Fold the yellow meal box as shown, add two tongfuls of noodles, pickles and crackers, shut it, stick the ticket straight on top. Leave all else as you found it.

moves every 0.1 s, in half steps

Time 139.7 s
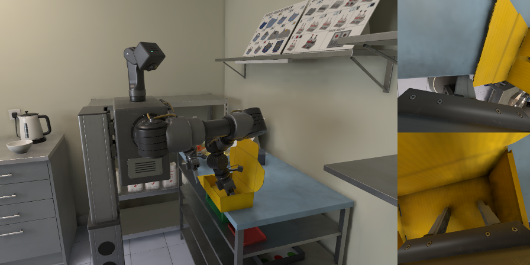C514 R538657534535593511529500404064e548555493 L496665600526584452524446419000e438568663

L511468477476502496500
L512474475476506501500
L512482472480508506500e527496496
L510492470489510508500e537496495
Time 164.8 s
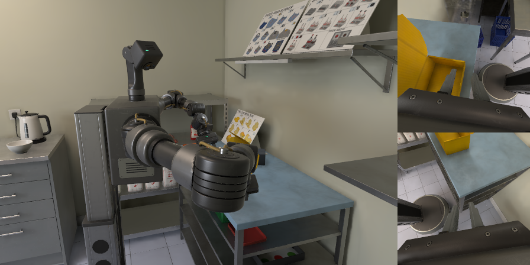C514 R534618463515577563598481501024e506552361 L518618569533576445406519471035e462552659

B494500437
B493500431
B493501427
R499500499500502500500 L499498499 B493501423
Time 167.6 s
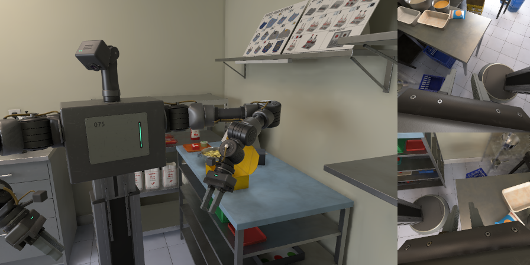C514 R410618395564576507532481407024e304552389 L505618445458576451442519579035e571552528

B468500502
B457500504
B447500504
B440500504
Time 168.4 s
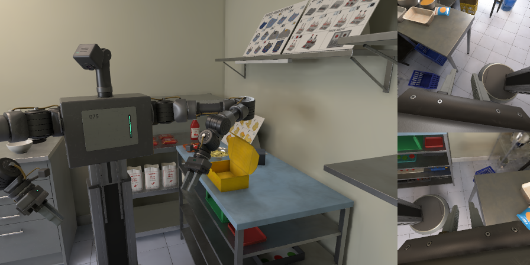C514 R390618435564576507533481408024e284552427 L484618486459576450441519579035e551552568

B446500502
B457500502
B467500501
B480500501
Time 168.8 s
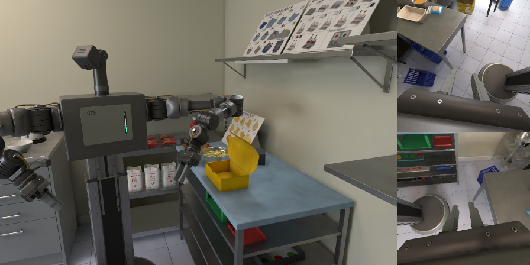C514 R381618452564576507533480408024e276552444 L475618504459576450441519578035e541552586

B492500501
B500500504
B502500510
B503500519
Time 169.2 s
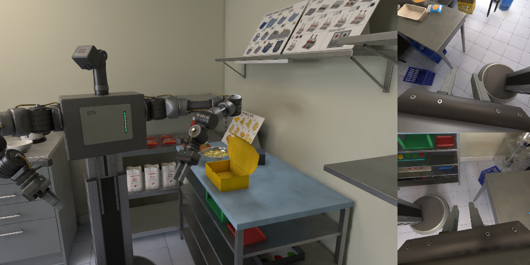C514 R382618453564576508535481408024e277552443 L476618506460577450439519577035e540552590

R500498503 B503500528
R501498504 L500500506 B504500536
L503500503500498500500 B505500543
B506500550
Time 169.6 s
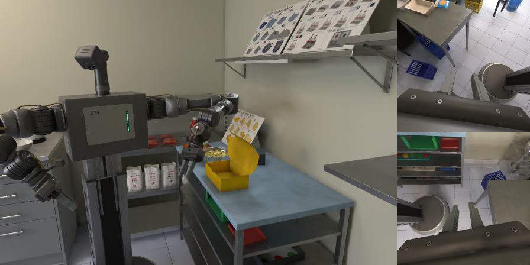C514 R393618453563576514543480412024e291552432 L481618514464576446433519572035e538552605

L501500499 B506500557
B506500562
R500498503 B507500568
L500500503 B508500574
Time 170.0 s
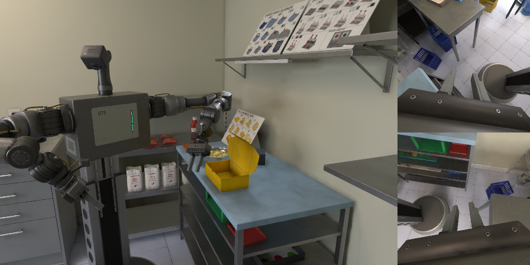C514 R414618454560576524557481420024e319552416 L491618529474577441421519559035e530552631

B508500577
R503500500 B508500580
B509500583
B509500584
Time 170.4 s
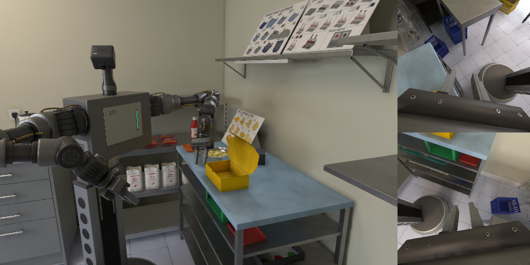C514 R445618463551576539576481438024e358552403 L499618556490577436409519536035e514552661

B509501587
L499500501 B509501588
B509501586
B509501583
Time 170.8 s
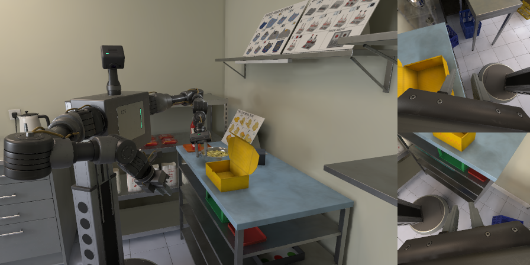C514 R468618478541576549588481456024e403552399 L501618580505577436403519515035e488552688

B509501581
B508501580
R500500500 B508501575
B508500571
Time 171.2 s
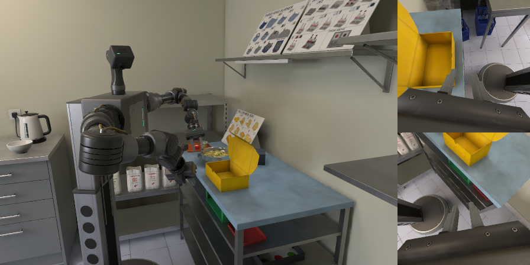C514 R491618501527576558596481481024e443552406 L496618608522577439402519489035e459552707

B507500565
B506500560
B505500554
B505500548
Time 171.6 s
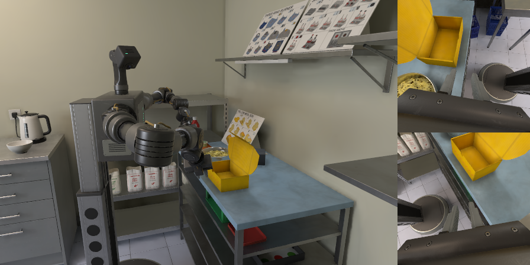C514 R503618519516576562598481498024e473552418 L488618626532577444406519472035e434552717

R499500499 B504500540
L501500499 B504500533
B503500524
B502500517
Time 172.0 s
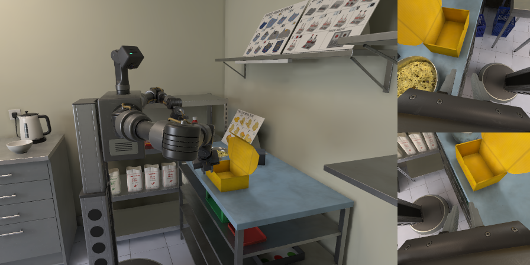C514 R508618531510577564598481508024e488552427 L483618635538576448409519463035e420552720

R499500496 L500498497 B501500509
L500498497
hold
hold
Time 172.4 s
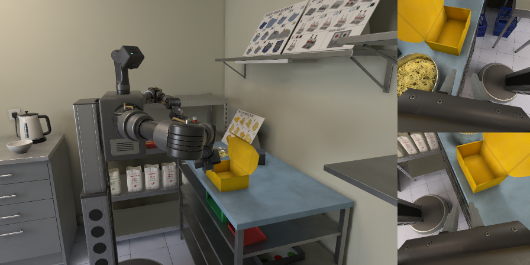C514 R508618532509576564598481510024e490553428 L482618636538577448410519461035e418552720

hold
hold
hold
R500506500 L500506500
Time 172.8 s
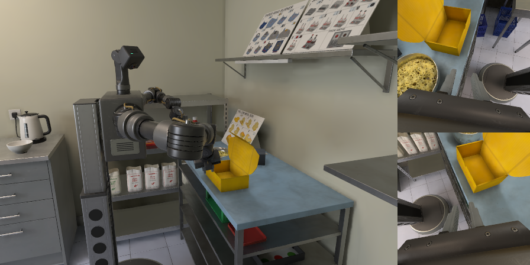C514 R508618532509576564598481510024e490553428 L482618636538577448410519461035e418552720

R500520500e500518500 L500518500e500518500
R500534500e500536500 L500534500e500536500
R500540500e499542499 L500540500e500542500
R500532500e499534499 L500532500e500534500
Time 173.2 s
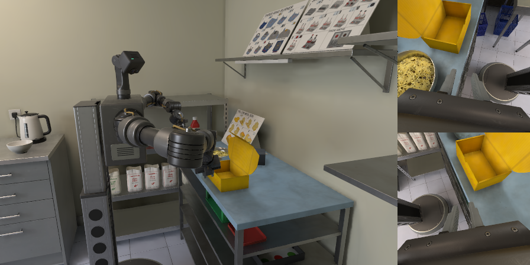C514 R509625532509576564598481510024e490558428 L482625636538577448410519461035e418558720

L499518499
hold
hold
R500502500
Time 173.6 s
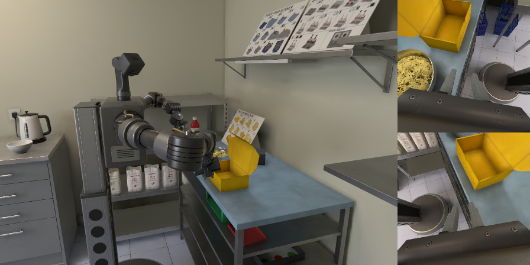C514 R508626532509576564598481510024e490560428 L482626636538577448410519461035e419560720

hold
hold
R521488504527484516520 L518506535499474510534
R545472509552470530500 L535510572496448521500
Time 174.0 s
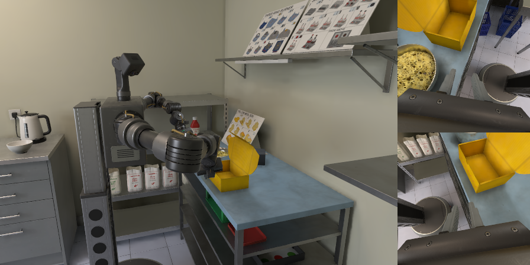C514 R511625533499569572598486514024e489562427 L484627641541578452414515451045e418560720

R562462506569462536500 L545512591494434525500
R564460508569462536500 L546512589496434527500
R564462508570460537500 L546514592496432527500
R559464509566464533500 L545514594496432527500
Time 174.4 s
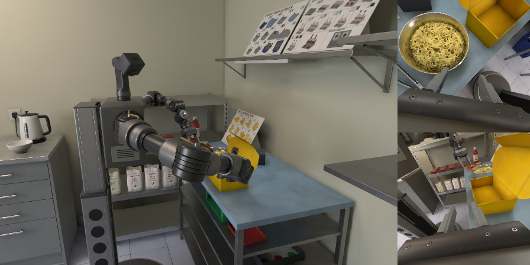C514 R522618534468531590594498534037e494570431 L492629656544583467440500420069e417559721

R535478505544476522500 L543514592497434525500e527480493
R511492500 L543512589497434525500
L542510591497434525500
L540510589497434525500
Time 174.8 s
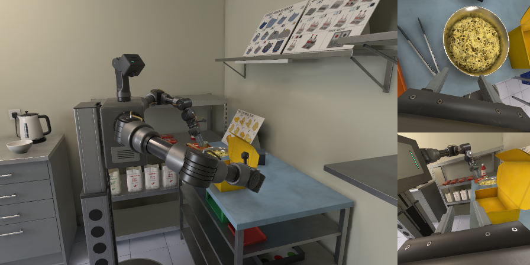C514 R526615534457511590590499543044e499577437 L501632675539590483483490402069e423556719

L543512589497434525500
L546514589496434527500
L545514591496434527500
L540512584497438525500
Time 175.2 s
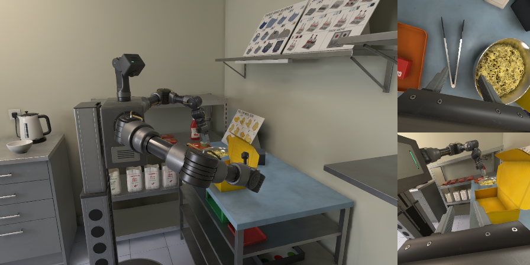C514 R526615534457511590590499543044e499577437 L510634693527596496531487406069e435554715

L524508553498460516500
L508504520500484506500
hold
hold
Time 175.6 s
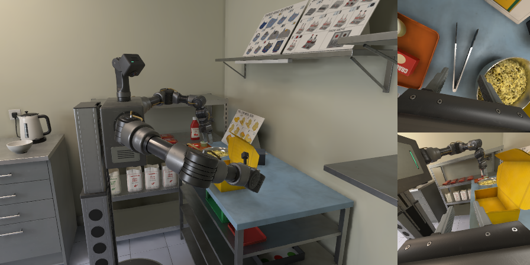C514 R526615534457511590590499543044e499577437 L513636700520598499548489413069e441554712

hold
hold
hold
R499498499
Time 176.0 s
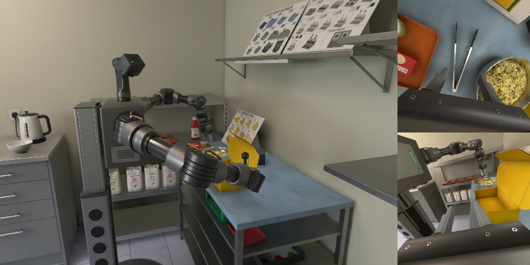C514 R526615534457511590590499543044e499577437 L513636700520598499548489413069e441554712

L500498500
hold
hold
hold
L490534499503498503480e504506499
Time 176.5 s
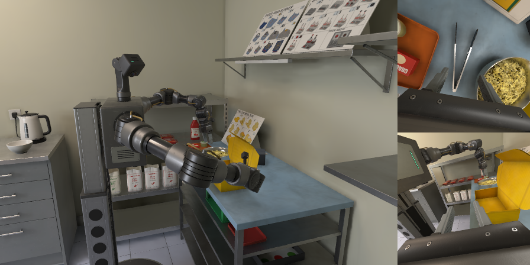C514 R526615534457511590590499543044e498577437 L513635700520598499548489413069e441554712

L482568498507496504500
L480584497507496504500
L486574497506498503500
L489566497
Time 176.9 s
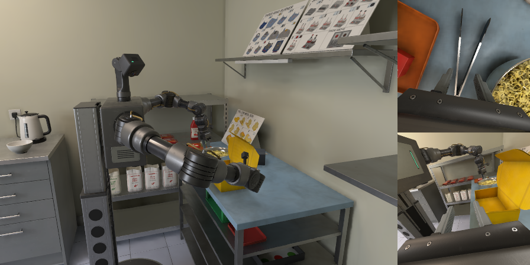C514 R526615534457511590590499543044e498577437 L510650700517598504550494414049e443560712

L493554496
L496532499
hold
hold
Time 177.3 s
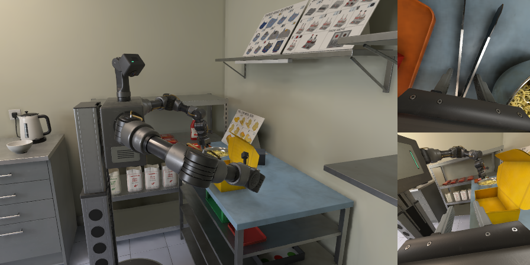C514 R526615534457511590590499543044e498577437 L509657699517598504550495414049e443564711

L500498500500500500460
L500498500500500500460
L500500500500500500460
L500500500500500500466
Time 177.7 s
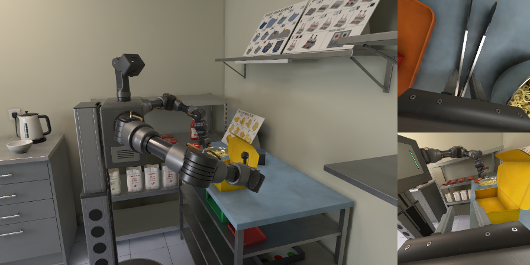C514 R526615534457511590590499543044e498577437 L509657699517598504550495414026e443564711

hold
hold
hold
hold
L503466500
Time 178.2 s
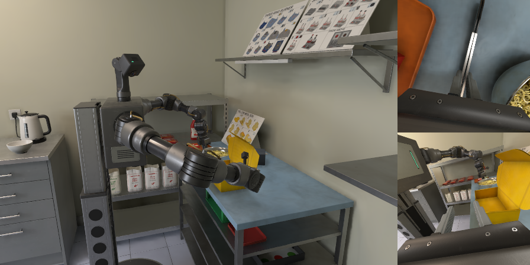C514 R526615534457511590590499543044e498577437 L509657699517598504550495414011e443564711

L506428503
L506388503
L501374499e489430500
L504370490490492501500e492418494
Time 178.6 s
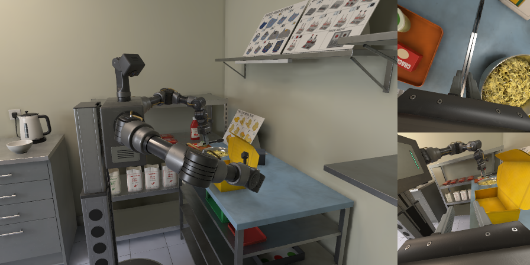C514 R526615534457511590590499543044e499577437 L510635699518598504550494414011e441554712

L506380480476480504500e494420489
L512398472453460507500e494446491
L516416465435444508500e493478499
L517428461425438509500
